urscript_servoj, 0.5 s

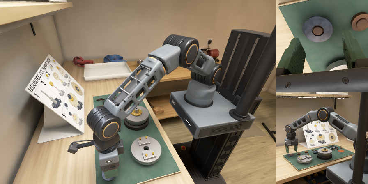R joints -29 54 66 0 60 26, 569 280 64, -1 0 -100, 5 -100 0, 62. Torso joints 532. Base. Camera 552 580 526, -20 -83 -52, -97 22 2
servoj([-0.5025, 0.9433, 1.1583, 0.0020, 1.0488, 0.4496])
rq_move(86)
set_torso([0.532])
set_base([0.000, 0.000, 0.0000])

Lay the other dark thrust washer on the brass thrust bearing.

servoj([-0.5074, 0.9836, 1.1192, 0.0046, 1.0416, 0.4527])
set_base([0.000, 0.000, -0.0004])
